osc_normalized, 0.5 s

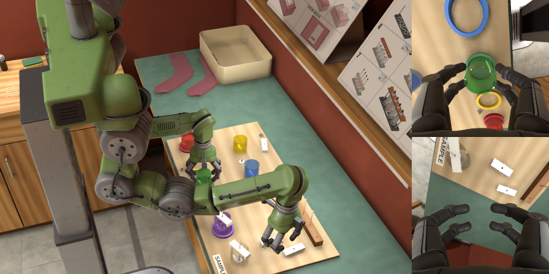R 459 -349 163, 0 -1 -100, 89 45 0, 33, tips 18 -25 131, 18 24 130, -18 24 130, -18 -24 130. L 351 77 60, 1 0 -100, -97 26 -1, 51, tips 19 34 146, 18 -33 146, -18 -34 146, -18 34 146. Base. Camera 13 -1109 1301, 21 73 -65, 96 -30 -2

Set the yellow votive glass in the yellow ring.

[0.000, 0.000, 0.000, 0.000, 0.000, 0.000, 0.48, 0.000, 0.000, 0.000, 0.000, 0.000, 0.000, 0.000, 0.000, 0.000, 0.000, 0.000, 0.000, 0.003, 0.003, 0.097, 0.000, 0.000, 0.000, 0.07, -0.006, 0.005, 0.006, 0.000, 0.005, 0.006, 0.000, 0.000, 0.000, 0.000, -0.006, 0.000, 0.000, 0.000, 0.000]
